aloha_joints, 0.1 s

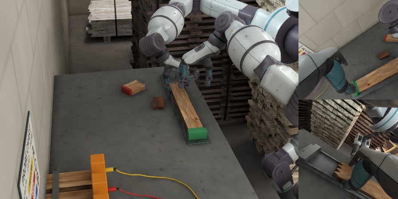R joints -24 110 54 113 126 -100 -123, 517 -392 37, 0 -1 -100, -95 31 0, 33, tips 22 22 153, 21 94 155, 9 56 79. L joints 134 26 -75 122 69 -93 75, 619 -99 209, 0 0 -100, -95 32 0, 53, tips 21 -8 153, 21 -107 155, 9 -54 93. Torso joints 263. Base. Camera 1465 1205 985, -40 -78 -48, -89 46 -2
[2.336, 0.450, -1.310, 2.126, 1.197, -1.630, 1.309, 0.44, 0.021, -0.008, 0.153, 0.021, -0.107, 0.155, 0.009, -0.054, 0.093, -0.420, 1.912, 0.945, 1.980, 2.197, -1.737, -2.140, 0.28, 0.022, 0.022, 0.153, 0.021, 0.094, 0.155, 0.009, 0.056, 0.079, 0.263, 0.000, 0.000, 0.000]

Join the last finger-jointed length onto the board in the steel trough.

[2.336, 0.451, -1.310, 2.126, 1.197, -1.630, 1.309, 0.44, 0.021, -0.007, 0.153, 0.021, -0.107, 0.155, 0.009, -0.054, 0.093, -0.423, 1.914, 0.944, 1.979, 2.200, -1.734, -2.141, 0.16, 0.022, 0.029, 0.152, 0.022, 0.087, 0.154, 0.009, 0.056, 0.079, 0.263, 0.000, 0.000, 0.000]
